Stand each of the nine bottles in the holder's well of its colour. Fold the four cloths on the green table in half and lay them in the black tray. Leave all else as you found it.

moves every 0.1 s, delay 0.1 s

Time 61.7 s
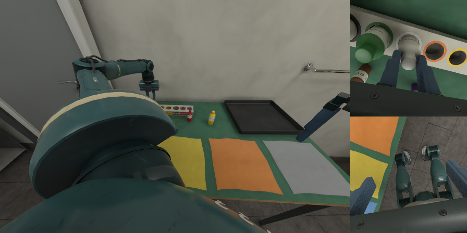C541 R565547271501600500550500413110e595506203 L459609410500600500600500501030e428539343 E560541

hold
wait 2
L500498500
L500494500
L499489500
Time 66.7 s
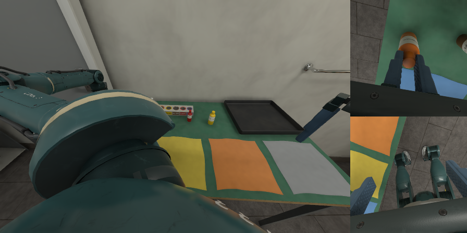C541 R565547271501600500550500413110e595506203 L406610377500600500600500502019e400535304 E560541

L500480500
L500475500500501500500
L501472500
L503471501
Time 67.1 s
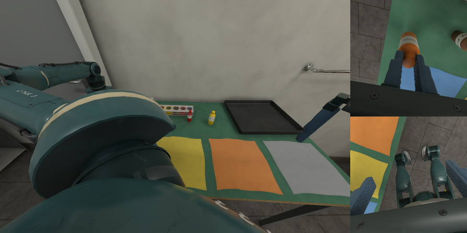C541 R565547271501600500550500413110e595506203 L406601377500600500600500501019e400532303 E560541

L505471501
L511474503e502493502
L517478505e502497504
L525485507e504496509
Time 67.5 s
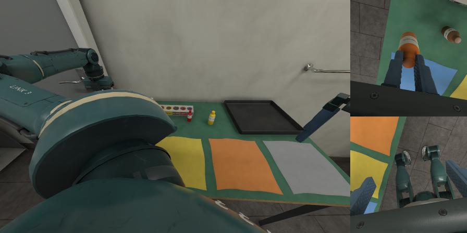C541 R565547271501600500550500413110e595506203 L409589378500600500600500501019e401528303 E560541

L532491508
L537496510
L541498511
L542500511
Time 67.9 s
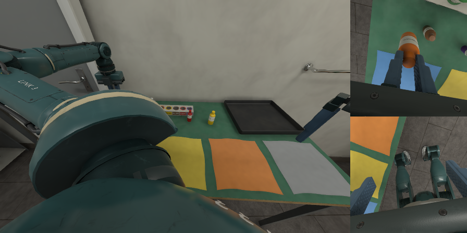C541 R565547271501600500550500413110e595506203 L424585382500600500600500501019e403526308 E560541

L541500511
L541500511
L541500511
L540501511
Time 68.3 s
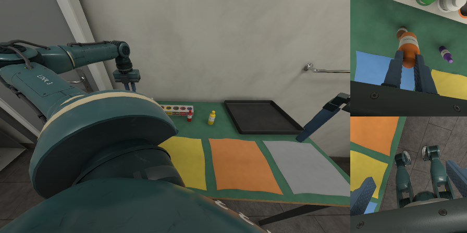C541 R565547271501600500550500413110e595506203 L442585386500600500600500501019e408526318 E560541

L539501511
L537501512
L535502513e518511524
L532503515e519512523
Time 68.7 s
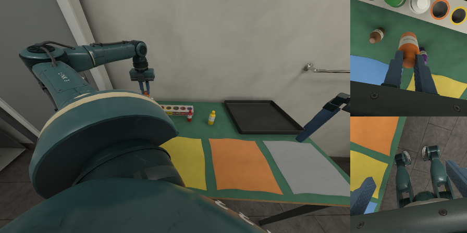C541 R565547271501600500550500413110e595506203 L459585392500600500600500501019e415528328 E560541

L529504516e519512521
L523504518
L518504520
L511506522
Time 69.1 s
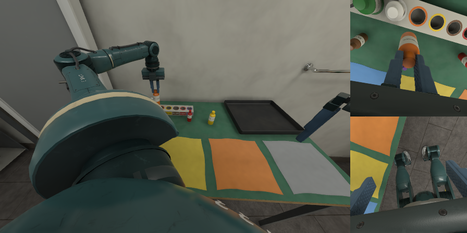C541 R565547271501600500550500413110e595506203 L471587399500600500600500501019e423534338 E560541

L506507523
L502508519
L501510514
L500512508
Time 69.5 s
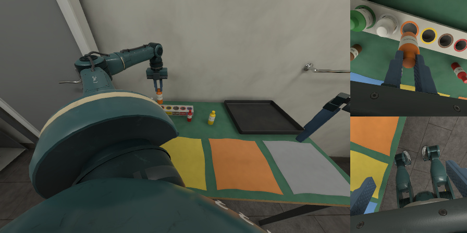C541 R565547271501600500550500413110e595506203 L473590408500600499600500501019e431538344 E560541

L500513503
L499514501
L500513500
L500512500
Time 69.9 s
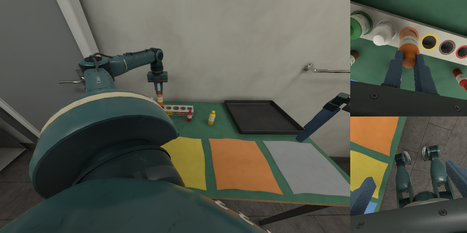C541 R565547271501600500550500413110e595506203 L473596410500600500600500501019e433539346 E560541

L500511500
L500508500
L500504499
hold
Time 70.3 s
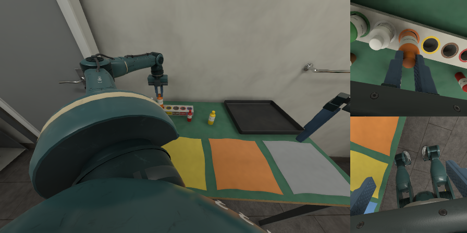C541 R565547271501600500550500413110e595506203 L473601409500600500600500501019e433539346 E560541

L500500500
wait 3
L501501500
L501502500
L501503500
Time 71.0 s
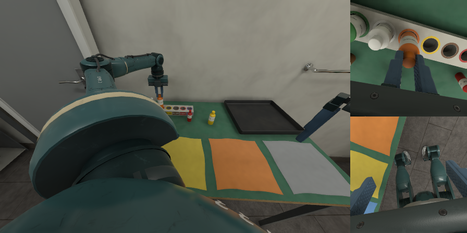C541 R565547271501600500550500413110e595506203 L473601409500600500600500501019e433539346 E560541

L500503500
L500504500
L500505500
L500506500
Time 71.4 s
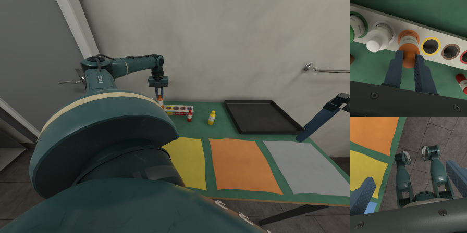C541 R565547271501600500550500413110e595506203 L474603409500600500600500501019e433539346 E560541

L500507500
L500509499
L500509499
L500508500
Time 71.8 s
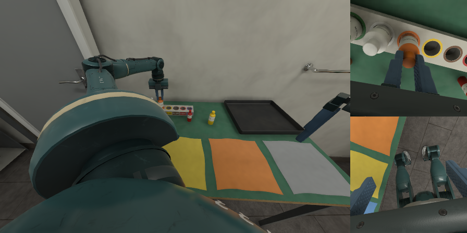C541 R565547271501600500550500413110e595506203 L473607409500600500600500501019e434540346 E560541

L500507500
L500505500
hold
hold
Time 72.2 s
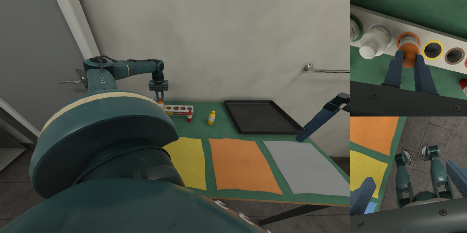C541 R565547271501600500550500413110e595506203 L474609409500600500600500501019e434540346 E560541

hold
L500502500500500501513
hold
hold
hold
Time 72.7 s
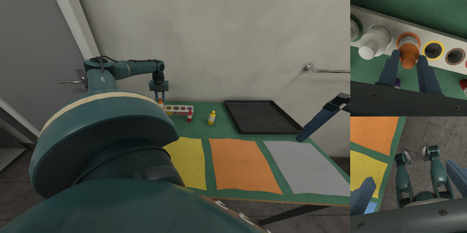C541 R565547271501600500550500413110e595506203 L474609409500600500600500501032e434540346 E560541

hold
hold
L499498501
L499494500
L500489500
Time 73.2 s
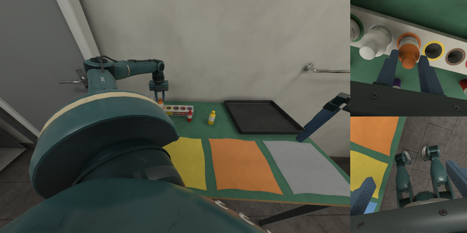C541 R565547271501600500550500413110e595506203 L473609409499600500600501501032e434540346 E560541

L502486499500500499500
L507483498
L512482496
L522486492
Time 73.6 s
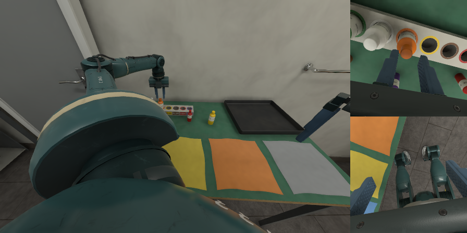C541 R565547271501600500550500413110e595506203 L475602409500600500600500501032e433539346 E560541

L530491489500500500503
L537496487
L542499485
L544501484
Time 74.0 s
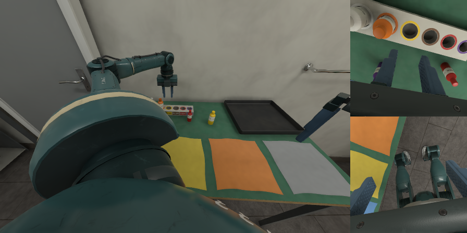C541 R565547271501600500550500413110e595506203 L489598404500600500600500501035e436541348 E560541

L544501484
L544502485
L544502485500500500503
L545501484
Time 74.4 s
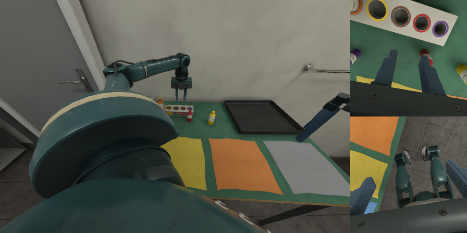C541 R565547271501600500550500413110e595506203 L509599397500600500600500501036e446546352 E560541

L544501484e530507508
L544502484
L544502485
L544502484
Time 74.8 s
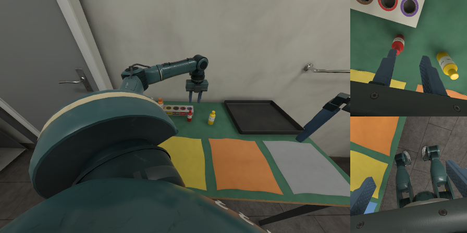C541 R565547271501600500550500413110e595506203 L531599389500600500600500501038e463551356 E560541

L542502485500500500503
L538504487
L532507489
L524509491
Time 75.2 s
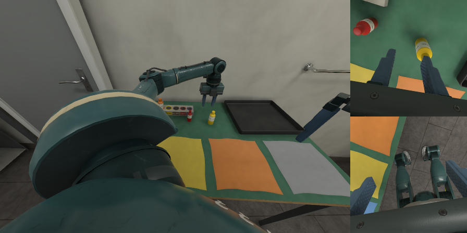C541 R565547271501600500550500413110e595506203 L546601384500600500600500501041e474554356 E560541

L517509494
L510507496
L505505498
hold
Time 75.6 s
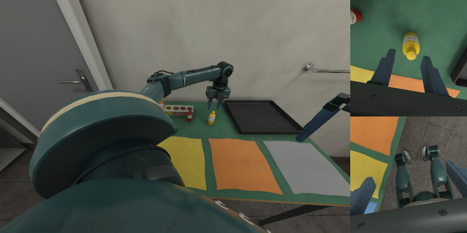C541 R565547271501600500550500413110e595506203 L552604381500600500600500501041e481556356 E560541

hold
L500500500
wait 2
L501503499
L502506499500500500495
L503509499
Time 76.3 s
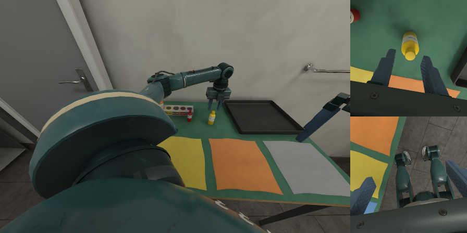C541 R565547271501600500550500413110e595506203 L553605381500600500600500501040e482556355 E560541

L502510499500500500495
L501511499
L500511500500500500497
L500508500
